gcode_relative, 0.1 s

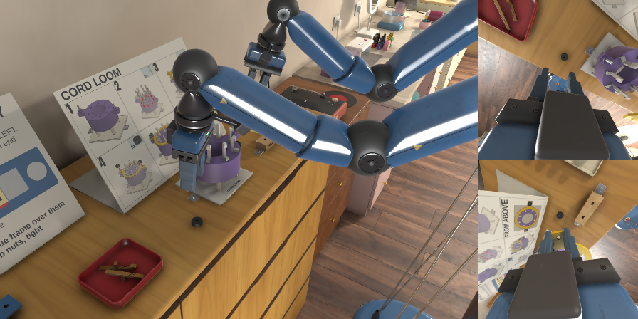R 652 -104 1195, 28 4 -96, -93 -24 -28, 23. L 695 270 1183, 9 -2 -100, 0 -100 2, 38. Camera 464 869 1676, 18 -80 -58, -97 -23 2

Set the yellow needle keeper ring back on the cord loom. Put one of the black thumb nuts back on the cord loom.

T1 G91 G1 X5.1 Y21.2 Z0.2 A1.8 B3.3 C-6.2 S9.5
T2 G91 G1 X0.5 Y3.0 Z-3.2 A0.2 B0.9 C0.7 S38.2
